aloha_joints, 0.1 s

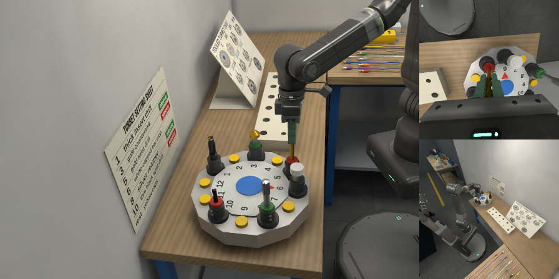R joints -13 21 88 9 66 32, 504 65 201, 6 15 -99, 38 91 16, 11. Torso joints 454. Base. Camera 781 919 895, -5 -80 -60, -98 16 -13
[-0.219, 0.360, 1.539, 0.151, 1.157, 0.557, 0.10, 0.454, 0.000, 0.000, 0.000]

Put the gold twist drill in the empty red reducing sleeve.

[-0.259, 0.380, 1.523, 0.084, 1.188, 0.622, 0.00, 0.454, 0.000, 0.000, 0.000]
